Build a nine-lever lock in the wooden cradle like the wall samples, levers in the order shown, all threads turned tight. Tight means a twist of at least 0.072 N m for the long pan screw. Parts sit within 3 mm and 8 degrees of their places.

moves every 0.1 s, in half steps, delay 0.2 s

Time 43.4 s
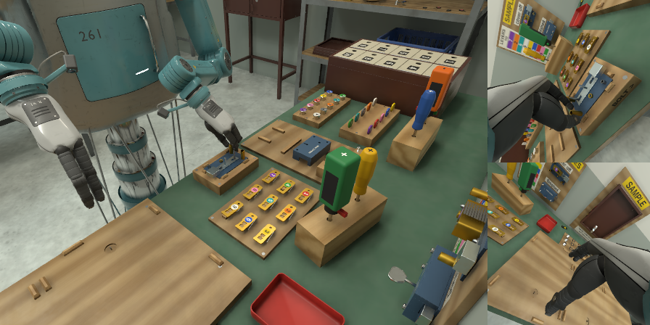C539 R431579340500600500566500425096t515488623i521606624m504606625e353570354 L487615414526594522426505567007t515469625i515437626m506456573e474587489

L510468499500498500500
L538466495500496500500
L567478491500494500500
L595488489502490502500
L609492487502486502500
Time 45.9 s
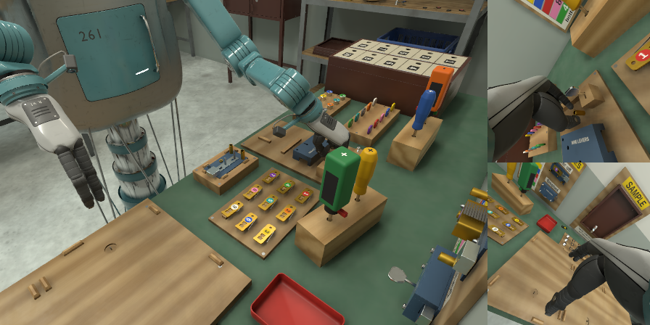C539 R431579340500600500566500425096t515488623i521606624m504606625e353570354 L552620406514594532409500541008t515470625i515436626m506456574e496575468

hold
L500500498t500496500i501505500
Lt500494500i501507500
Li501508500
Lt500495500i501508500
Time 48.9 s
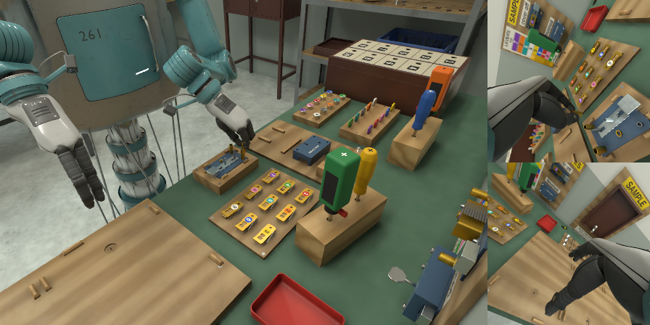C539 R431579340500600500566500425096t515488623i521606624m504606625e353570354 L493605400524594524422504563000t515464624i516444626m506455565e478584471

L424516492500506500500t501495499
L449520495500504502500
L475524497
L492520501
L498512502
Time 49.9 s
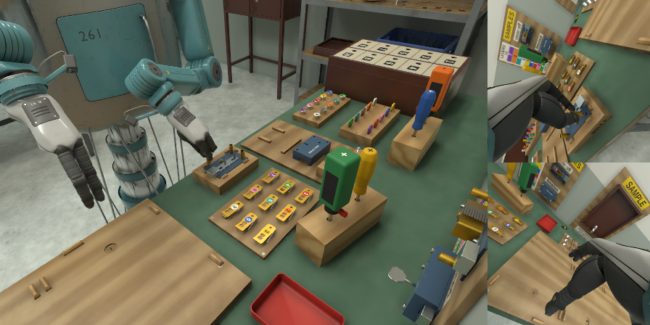C539 R431579340500600500566500425096t515488623i521606624m504606625e353570354 L473611398526594523426504567000t515465625i516444626m506456567e467587470

L500506498498500498500
L500512498
L498514500
L500512500
L500508500
hold
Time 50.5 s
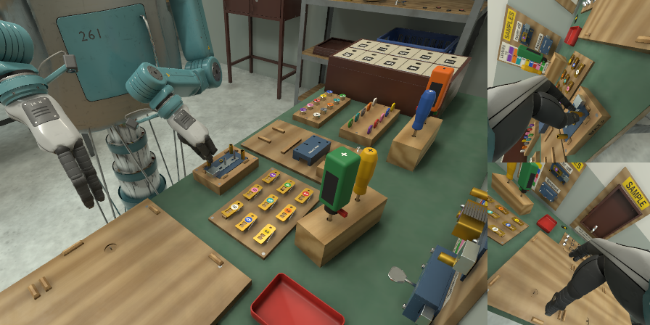C539 R431579340500600500566500425096t515488623i521606624m504606625e353570354 L473613398527594522426506567000t515465625i516444626m506456567e467588470

hold
hold
L500504500
L500508500t500496499i500504499m500500501
Lt500499500i500501500m500500501
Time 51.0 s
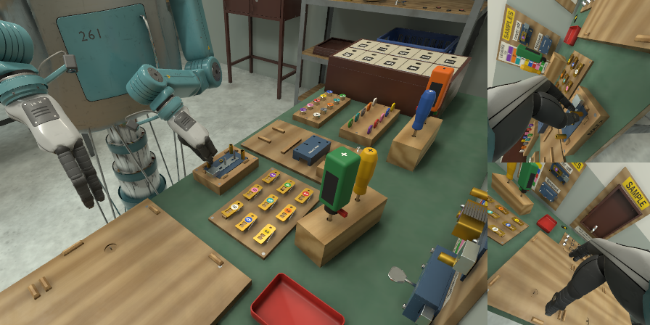C539 R431579340500600500566500425096t515488623i521606624m504606625e353570354 L473614398527594522426506567000t515465625i516444626m506456567e466588471

Lt500501500i500499500m500500499
Lt500501500m500500499
Lt500502500i500498500
Lt500503500i499497500
Lt500506500i499493500m500500501
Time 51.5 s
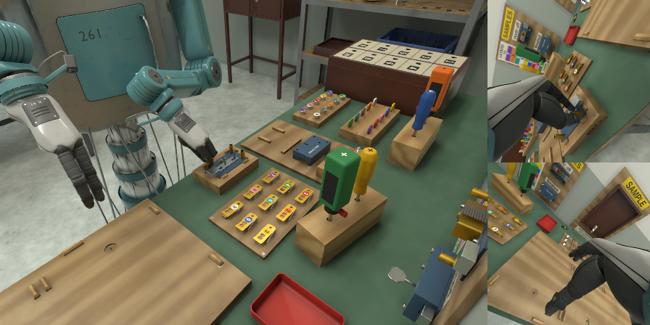C539 R431579340500600500566500425096t515488623i521606624m504606625e353570354 L473615398527594522426506567002t515466625i516443626m506456567e466588471

Lt500503499i499494499m500501503
Lt500501499m500502504
Lt500499500m500501504
Lt500499500i500500499
Li500501500m500500502
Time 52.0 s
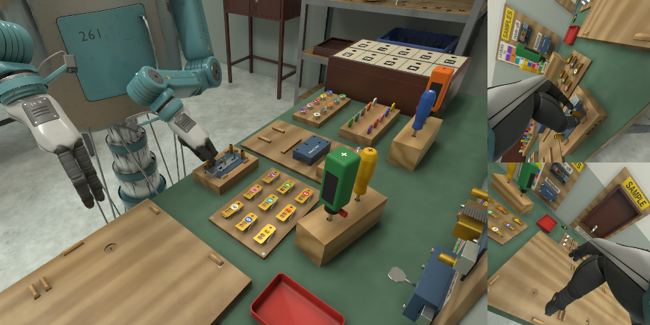C539 R431579340500600500566500425096t515488623i521606624m504606625e353570354 L473615398527594522426506567008t515470624i515437625m506458570e466588471

Lm500499502
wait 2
L500486500t500503500i500497500
L506472497498500500500t500506500i500493500m500500501
L527470492496502503500t500506500
L551478489495502505500e536492499
L575486486491500507500e547490508
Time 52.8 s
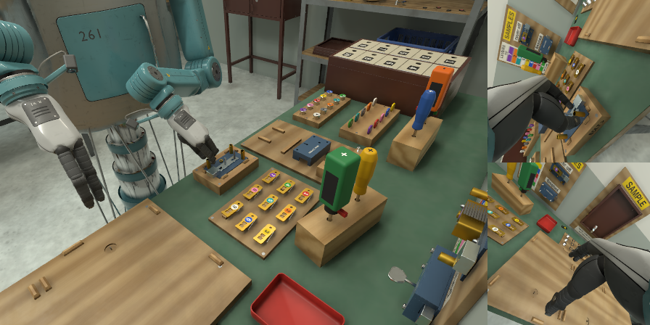C539 R431579340500600500566500425096t515488623i521606624m504606625e353570354 L473612398527594521426506567011t515472624i515435625m506457574e467588470

L593492483489500512500
L600494480486502514500
L600498480484502514500
L602502480484502514500
L600504482484502514500
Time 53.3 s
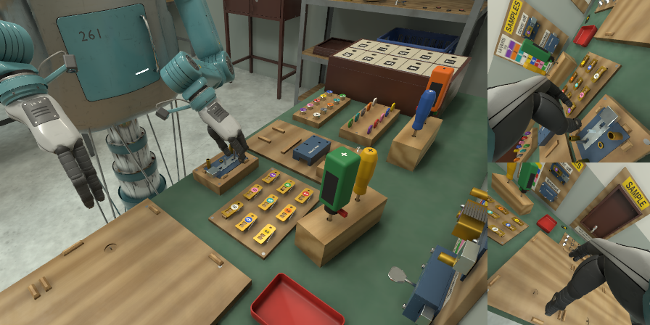C539 R431579340500600500566500425096t515488623i521606624m504606625e353570354 L493609393519597513426505568017t515476624i515430625m506457575e478585472

L598510482486502514500
L591518483488502512500
L571528486489500508500
L549536491493500505500
L523536495e509496505
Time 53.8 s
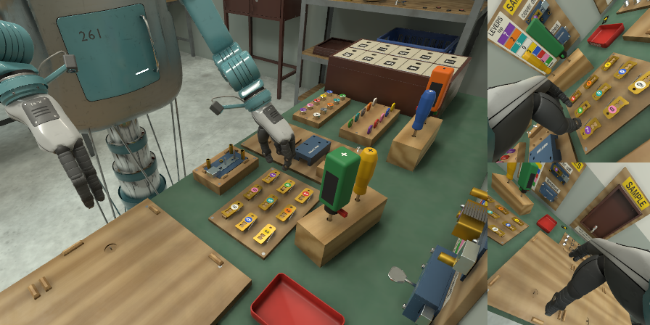C539 R431579340500600500566500425096t515488623i521606624m504606625e353570354 L518611387506600501427504568017t515476624i515430625m506457575e489581475

L508528499
L500514500
hold
hold
hold
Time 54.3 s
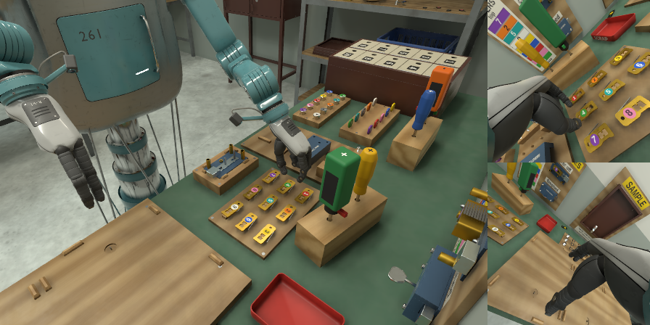C539 R431579340500600500566500425096t515488623i521606624m504606625e353570354 L525618386503600497427504568017t515476624i515430625m506457575e491580475

L500514500498500500500
L498528500
L498532502
L500526500
L500514500
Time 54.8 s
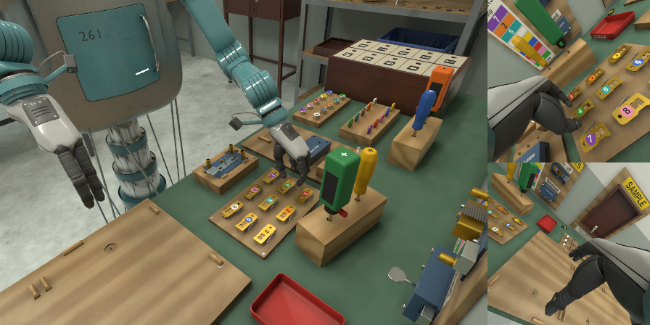C539 R431579340500600500566500425096t515488623i521606624m504606625e353570354 L524622386503600497427505568017t515476624i515430625m506457575e490580476

hold
Lt501497500i500503500
Lt501495500i500505500
Li500505500
Li500505500
Lt500496500i500505500
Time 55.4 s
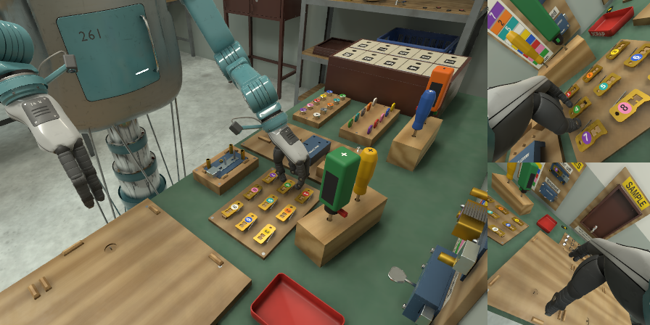C539 R431579340500600500566500425096t515488623i521606624m504606625e353570354 L524624386503600496427505568015t515475624i515433626m506457575e489581476

Lt500496500i500505500
Lt500495500i500506500
Lt501496499i501504499
Lt501490497i501509497m500500497
Lt502484495i503514494
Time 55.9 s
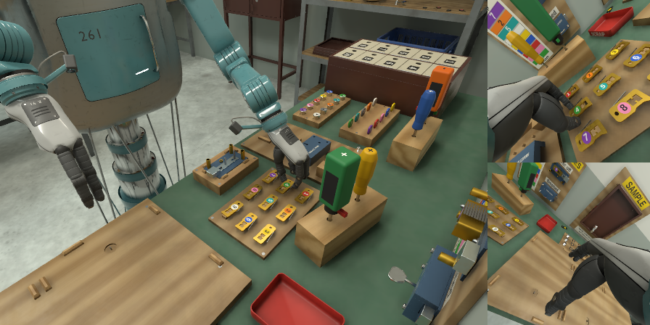C539 R431579340500600500566500425096t515488623i521606624m504606625e353570354 L524624386503600496427505568009t515472625i515438626m506457575e489581476

Lt502483495m500500497
Lt502482495i503515495m500500497
Lt502483495m500500497
Lm500500497
Lm500500497
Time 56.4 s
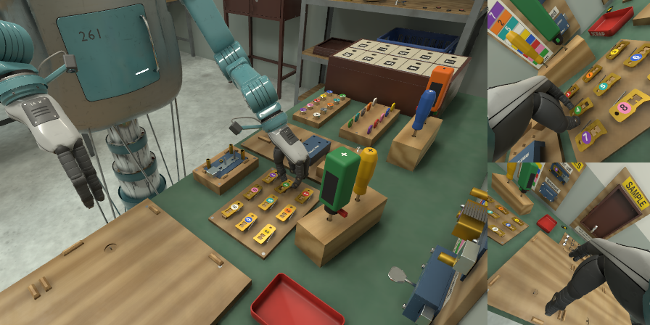C539 R431579340500600500566500425096t515488623i521606624m504606625e353570354 L524624386503600496427505568007t515471624i517440625m506457571e489581476

hold
L500494500m500500497
L500478500
L493454505m500500497
L480436513498498500500
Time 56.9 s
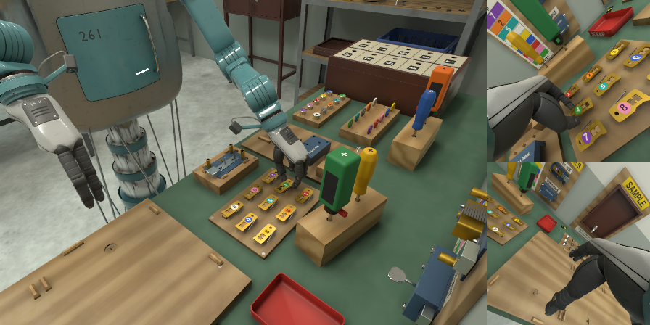C539 R431579340500600500566500425096t515488623i521606624m504606625e353570354 L524623386503600497427505568007t515470624i517440626m506456566e489581476

L461436524498496502500
L440448535497494505500m500499499
L423466545497494505500
L416484550498494502500
L416496548498494502500
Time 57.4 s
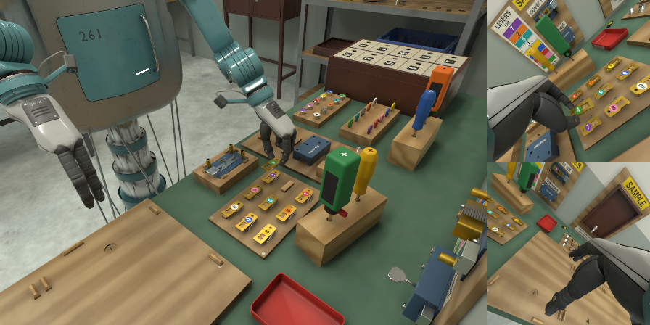C539 R431579340500600500566500425096t515488623i521606624m504606625e353570354 L514609392502600494425505566007t515470624i517440626m506456564e488582480

L418500546499494504500e462514544
L427504540499496504500
L442506534
L459510524500498502500t503484495i501515494m500499499
L479516511
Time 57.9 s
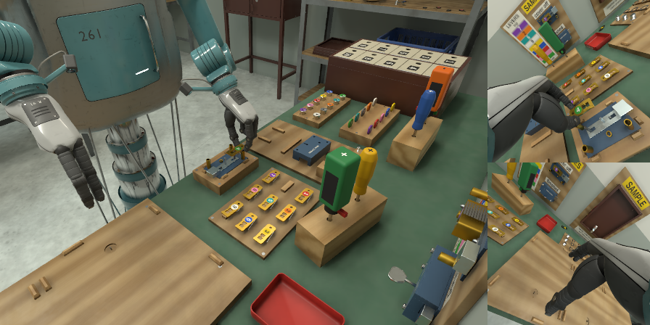C539 R431579340500600500566500425096t515488623i521606624m504606625e353570354 L494608404500600492422505562008t515470624i517440626m506456563e478586491

L494516503
hold
L500502500
hold
hold
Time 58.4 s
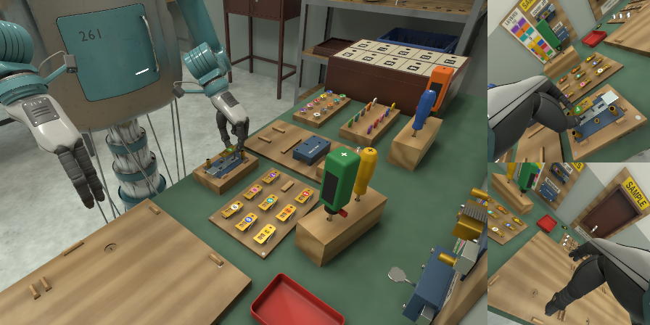C539 R431579340500600500566500425096t515488623i521606624m504606625e353570354 L490611406499600492421504561008t516470624i516440625m507455562e474587495

L500508502500504500500
L500514502500508500500
L502516502
L502514500
L500508500
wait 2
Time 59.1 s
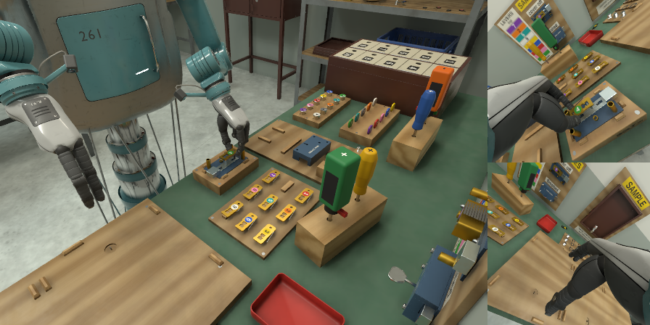C539 R431579340500600500566500425096t515488623i521606624m504606625e353570354 L490614406499600492423504564008t516470624i516440625m507455562e474586497

hold
L500510500
L500518500
L500520500
L500518500t501488497i502512496
Lt500496499i500504499
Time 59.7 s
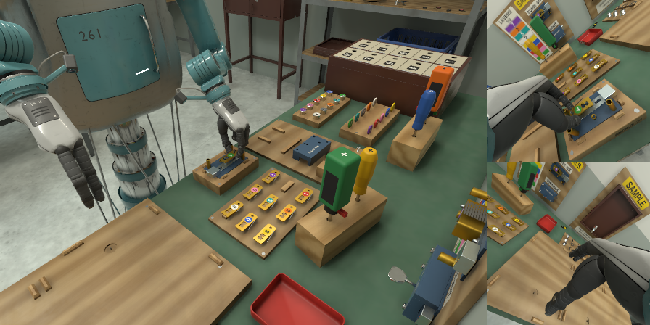C539 R431579340500600500566500425096t515488623i521606624m504606625e353570354 L490616407499600492423504564008t516470624i516440625m507455562e474586498

Lt500501500i500499500
Lt500501500i500499500
Lt500502500i500499500
Lt500503500i500498500
Lt500505500i500497500
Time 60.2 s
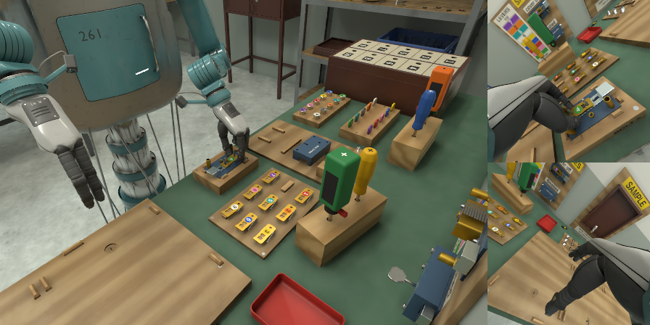C539 R431579340500600500566500425096t515488623i521606624m504606625e353570354 L490618406499600492423504564010t516472624i515438626m507455562e473586498

hold
Lt500504500
hold
hold
hold
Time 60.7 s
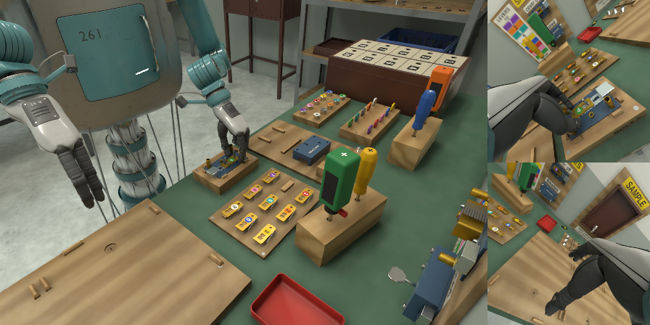C539 R431579340500600500566500425096t515488623i521606624m504606625e353570354 L490618407499600492423504564017t516476624i515434626m507455562e473586498

L500484500
L500466498t501502500i500497499m500501502
L505456489t500500501m500501506
L513458476t500498500i500497500
L530468451502502498500t499498500m500500506
L542484427503502495500m500499504e533494419
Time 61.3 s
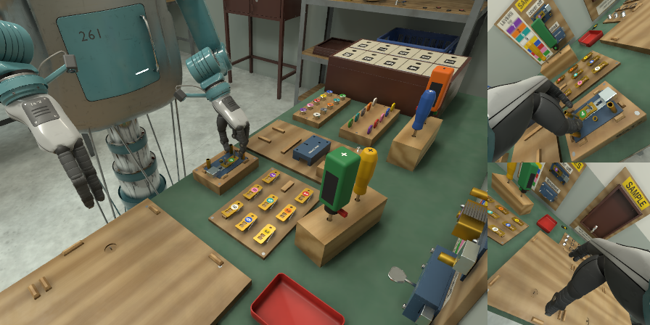C539 R431579340500600500566500425096t515488623i521606624m504606625e353570354 L490613406499600492423504564019t516478624i515433625m507456565e474586496

L551500414505502495500m500500502
L549512416505502495500m500500502
L540530436503502495500m500500502
L526544458502502498500
L513544480m500500502
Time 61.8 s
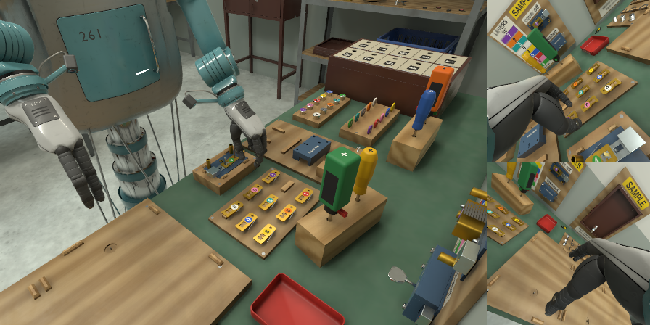C539 R431579340500600500566500425096t515488623i521606624m504606625e353570354 L501610388502600496425504566018t515476624i515431625m507456571e481585476

L503532494
L498518500500500498500
Lm500501501
hold
hold
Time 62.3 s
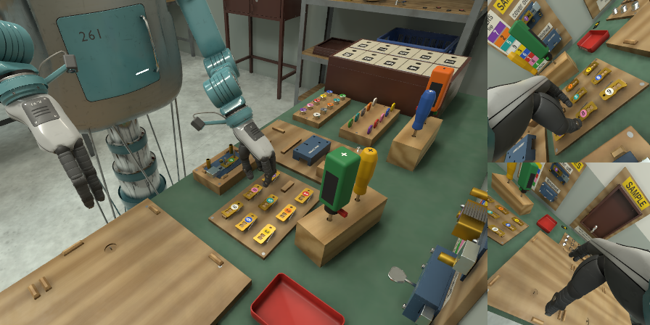C539 R431579340500600500566500425096t515488623i521606624m504606625e353570354 L504618382503600497425504566018t515476624i515431625m507456573e480584472

L500514502
L500526502
L500530500
L500524500
L500514500
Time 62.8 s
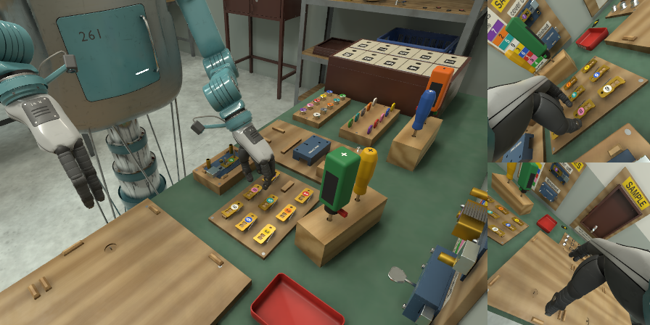C539 R431579340500600500566500425096t515488623i521606624m504606625e353570354 L504621382503600497425504566017t515476624i515431625m507457574e480584473

hold
Lt500498500i500503500
Lt500496500i500505500
hold
Lt500496500i500505500
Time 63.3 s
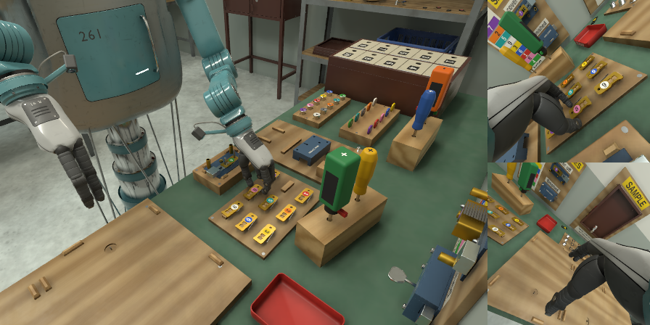C539 R431579340500600500566500425096t515488623i521606624m504606625e353570354 L504624382503600497425504566016t515476624i515432625m507457574e479585473

Lt500496500i500505500
Lt500496500i500505500
Lt500495500i500506500
Lt500497499i500503499
Lt501491498i502508497m500500498
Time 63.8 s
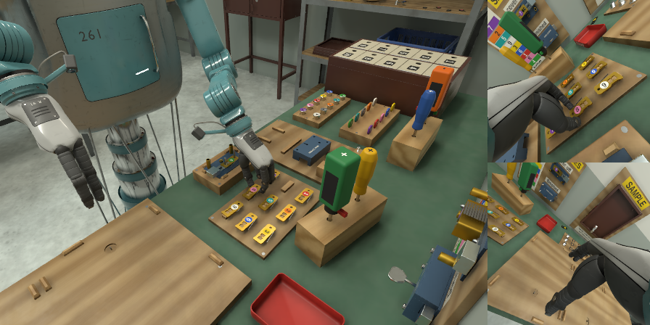C539 R431579340500600500566500425096t515488623i521606624m504606625e353570354 L504624382503600497425504566010t515473625i515439626m507457574e479585473

Lt501485496i502513495m500500497
Lt501483495i502514495m500500497
Lt501483495i502514495m500500497
Lt502483495m500500497
Lm500500497
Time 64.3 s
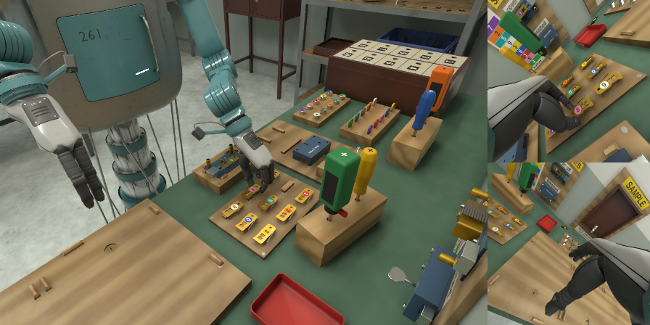C539 R431579340500600500566500425096t515488623i521606624m504606625e353570354 L504624382503600497425504566008t515471624i516441625m507456571e479585473

Lm500500497
hold
L500494500m500500497
L500478500498500500500
L497454506m500500497
L492434517498498500500e511496509
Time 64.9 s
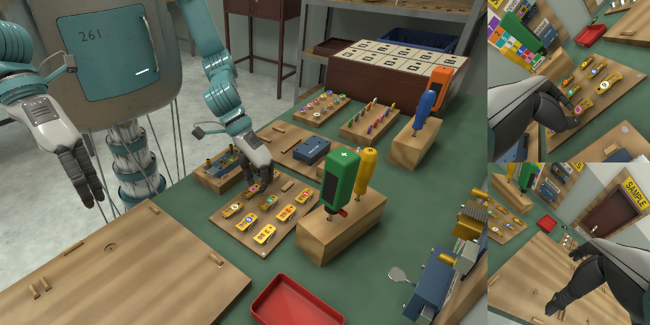C539 R431579340500600500566500425096t515488623i521606624m504606625e353570354 L504623383503600497425504566007t515471624i516441625m507456566e479585473

L481432535496496503500e505500522
L467446555497494505500m500499498e493506539
L457468571497494505500e482510557
L454486575497494505500e477510568
L457500571
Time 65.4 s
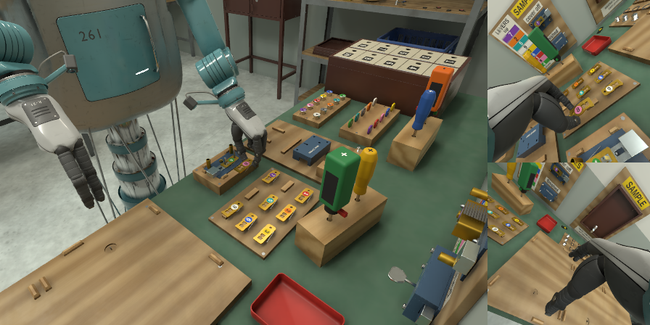C539 R431579340500600500566500425096t515488623i521606624m504606625e353570354 L499609391501600494423505564008t515471624i516441625m507456563e480585478

L466506559498496502500
L475512540
L489518520
L495516505
hold
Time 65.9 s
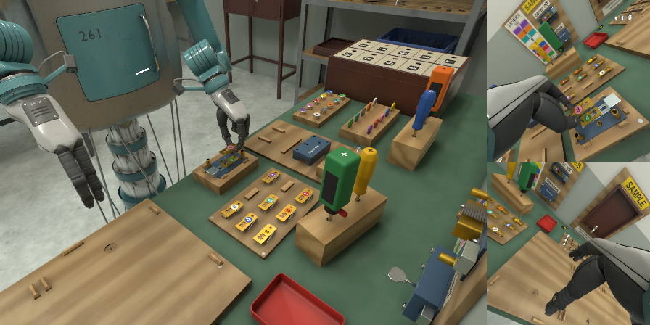C539 R431579340500600500566500425096t515488623i521606624m504606625e353570354 L490609406500600492421505561008t515471624i516441625m507455562e474587494

L500502500
hold
hold
L502508500500502502500
L504514499501504504500
L504516499
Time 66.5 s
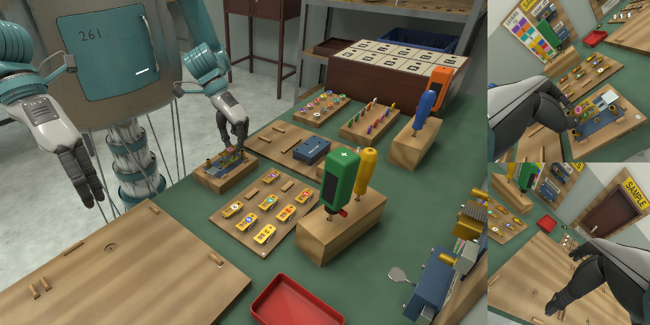C539 R431579340500600500566500425096t515488623i521606624m504606625e353570354 L490611407499600492421504561008t515471624i516441625m507455562e474587496

L502514500
hold
hold
hold
L498510500
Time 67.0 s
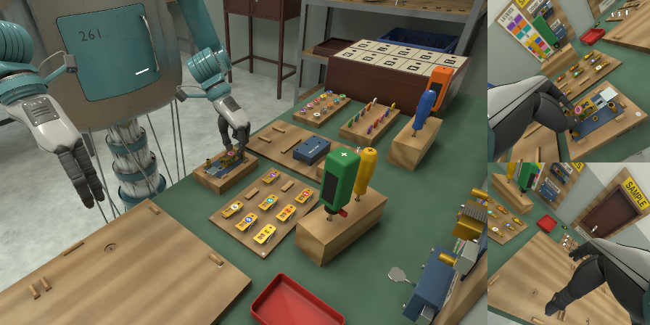C539 R431579340500600500566500425096t515488623i521606624m504606625e353570354 L490614406498600492422503562008t515471624i516441625m507455562e474586497

L498518500
L500522500
L500518500t501488497i502511497
Lt500496499i500504499
Lt500501500i500499500
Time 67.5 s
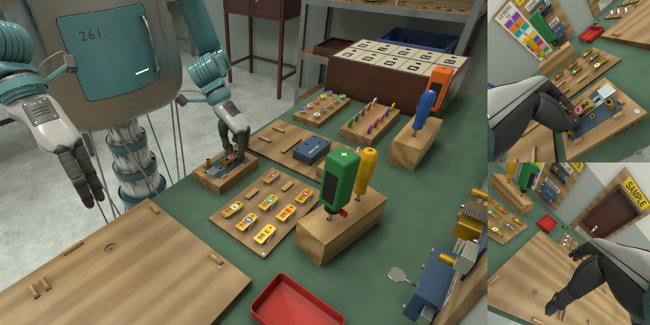C539 R431579340500600500566500425096t515488623i521606624m504606625e353570354 L490618406498600492422503562008t515471624i516440625m507455562e473586497

Lt500502500
Lt500502500i500499499
Lt500503500i500498500
Lt500505500i500496500
hold
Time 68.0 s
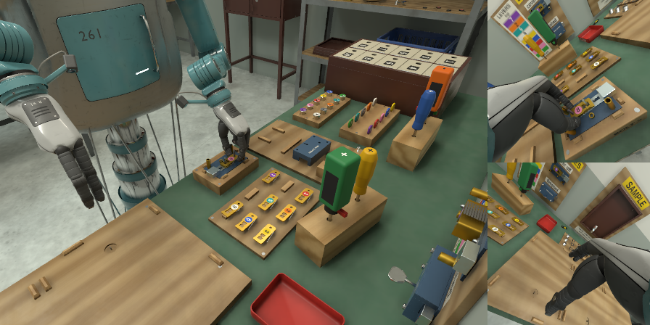C539 R431579340500600500566500425096t515488623i521606624m504606625e353570354 L490618407498600492422503562011t515473624i515438625m507455562e473586498

Lt500504500i500498500
hold
Lt501502500
hold
hold
Lt500501500
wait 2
L500484500t500500501
L502466498t500501501i500497500m500501503
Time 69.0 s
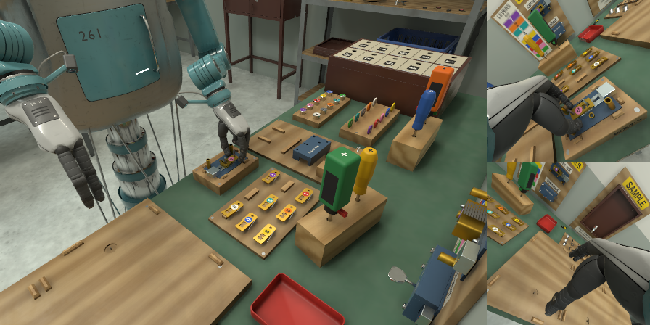C539 R431579340500600500566500425096t515488623i521606624m504606625e353570354 L490618407498600492422503562018t515478624i515434625m507455562e473586498

L511454492t500499500m500502507
L524454485t500497500i500497500m500502507
L550464469502502498500m499501507e541492458
L574478453m499499505e551486446
L587488443503502495500m500500502
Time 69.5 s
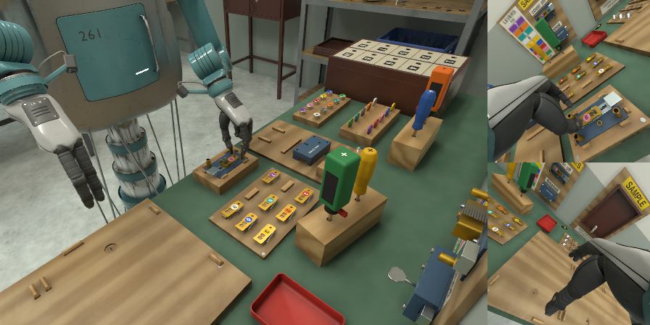C539 R431579340500600500566500425096t515488623i521606624m504606625e353570354 L493610405498600492422503562018t515478624i515432625m507457568e475586494

L591494441503504495500m500500502
L591498441m500499502
L591504441502504498500m500499502
L591514443501504496500
L585524446501502496500
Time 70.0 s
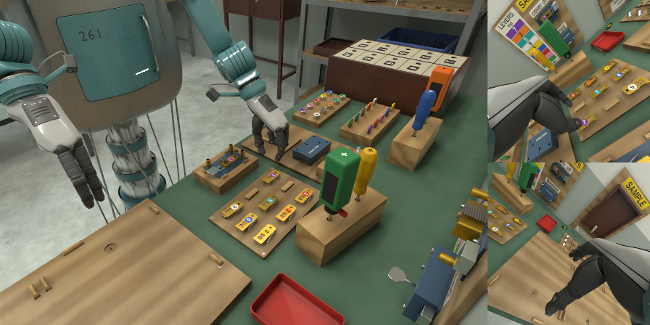C539 R431579340500600500566500425096t515488623i521606624m504606625e353570354 L514607391500600495424503565016t516476625i515431625m506457573e488582479

L565538459501502496500
L543546472
L522544487
L507534495500500498500
L500520500
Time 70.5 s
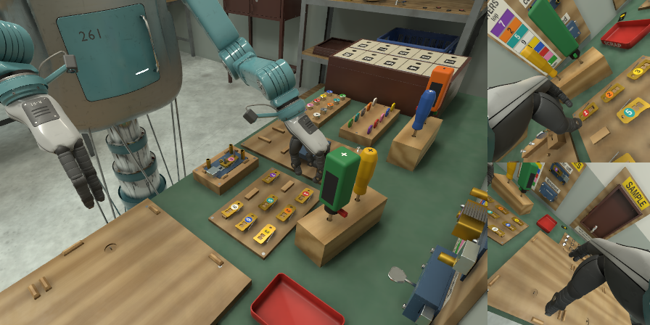C539 R431579340500600500566500425096t515488623i521606624m504606625e353570354 L533614379502600497425504566017t516476625i515431625m506456574e494576466

hold
hold
hold
L500514500
L500526500
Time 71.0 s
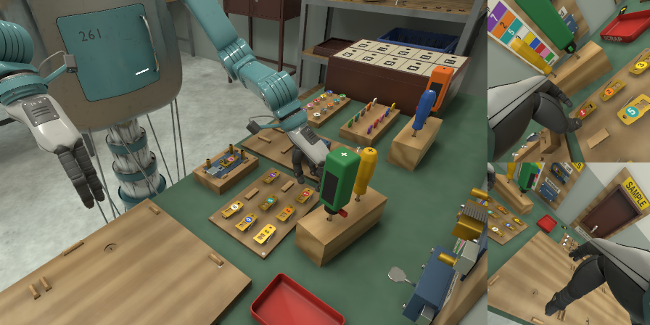C539 R431579340500600500566500425096t515488623i521606624m504606625e353570354 L534619378503600497425504566017t516476625i515431625m506456574e493576465

L498528500
L498524500
L500514500
hold
hold
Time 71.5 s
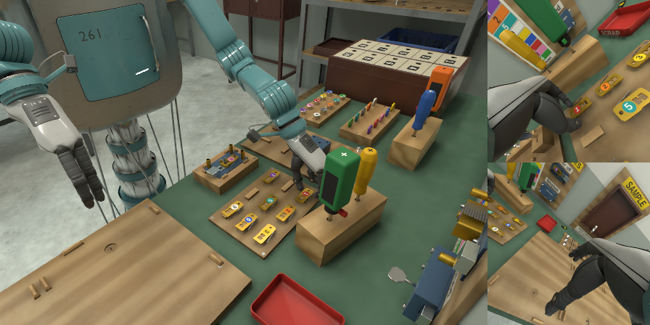C539 R431579340500600500566500425096t515488623i521606624m504606625e353570354 L534624378503600497425505566017t515476625i515431625m506456574e492577465

Lt500497500i500503500
Lt500495500i500505500
Lt500494500
Lt500494500i500505500
Lt500494500i500505500
Lt500494500i500505500
